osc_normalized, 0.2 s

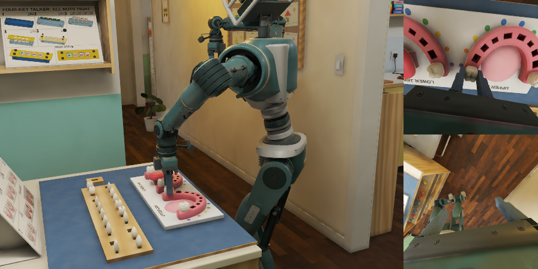R 335 -345 1165, 0 0 -100, 0 -100 0, 110. L 247 411 842, 1 -1 -100, -58 81 -1, 26. Base. Camera -327 1579 1371, 35 -90 -26, -93 -36 -2

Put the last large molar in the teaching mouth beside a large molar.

[0.000, 0.000, 0.000, 0.000, 0.000, 0.000, -1.00, 0.000, 0.000, 0.000, 0.000, 0.000, 0.000, 0.64, 0.000, 0.000, 0.000]
